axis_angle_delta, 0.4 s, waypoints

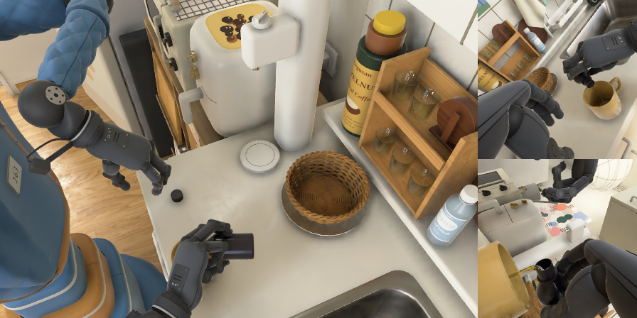R 442 -289 991, 79 27 -56, 28 65 71, 40, tips 17 17 124, 26 73 125, 6 74 125, -14 43 56. L 342 -146 1062, 0 0 -100, -90 43 0, 42, tips 16 -17 123, 26 -76 124, 6 -76 124, -13 -40 66. Camera 378 -612 1673, 20 58 -79, 92 -38 -5

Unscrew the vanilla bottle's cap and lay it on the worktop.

right position: -0.1 0.0 0.2; rotation: -0.43 -0.90 0.00 2.7; gripper: 2.5; thumb: 0.3 3.4 -1.0; index: -0.2 -1.9 -0.5; middle: 0.0 -1.8 -0.6; ring: 0.0 0.0 0.0
left position: 0.0 0.0 0.0; gripper: 4.2; thumb: 0.0 0.0 0.0; index: 0.0 0.0 0.0; middle: 0.0 0.0 0.0; ring: 0.0 0.0 0.0
